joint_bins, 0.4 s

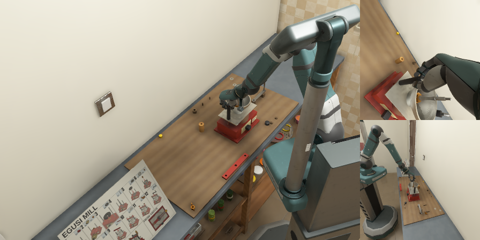R joints -25 24 130 -14 -22, 497 206 211, 18 -17 -97, 74 68 2, 9, tips 14 34 124, 24 59 125, 7 58 125. Torso joints 739. Base. Camera -659 627 1378, 70 -11 -71, -23 -97 -8

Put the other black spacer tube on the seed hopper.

128 128 128 128 128 31 128 117 131 129 133 129 128 134 130 128 128 128 128
